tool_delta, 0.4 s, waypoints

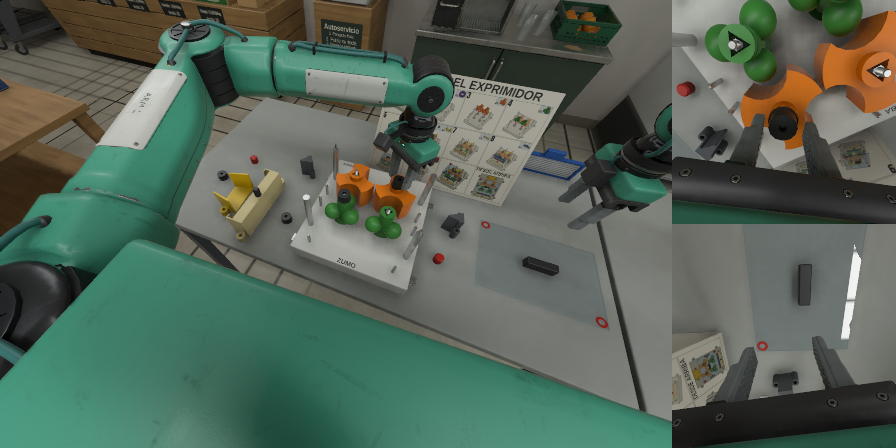R 482 386 281, 0 100 0, -24 0 -97, 59. L 152 410 395, 0 100 -2, -47 2 88, 41. Base. Camera 1385, 0 84 54, 100 0 0

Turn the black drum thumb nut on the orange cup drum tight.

R500500500500500500500 L501499500500500399500 B500500500
